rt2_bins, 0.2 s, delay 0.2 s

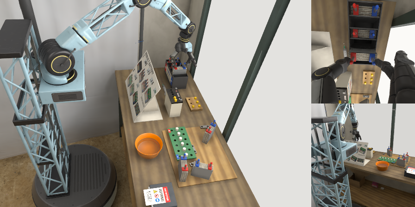R 815 332 192, 0 0 -100, 100 0 0, 67, tips 0 -47 176, 30 101 175, 0 43 178, -30 100 175. Base. Camera 257 -1061 1168, 20 70 -68, 98 -21 8

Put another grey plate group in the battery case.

0 128 128 116 128 128 128 167 128 128 128 128 128 128 128 128 128 128 128 128 128 128 128
